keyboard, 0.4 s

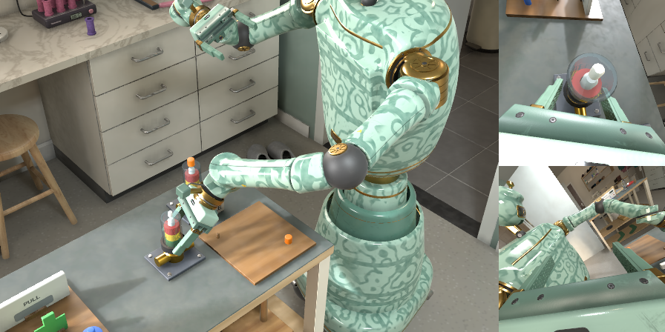R -39 777 1531, 67 7 -74, -70 40 -59, 110. L -184 1078 1117, -62 74 -25, -39 -1 92, 69. Camera 1141, 0 61 79, 100 1 0

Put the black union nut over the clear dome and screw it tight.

L> f2 q33 l1
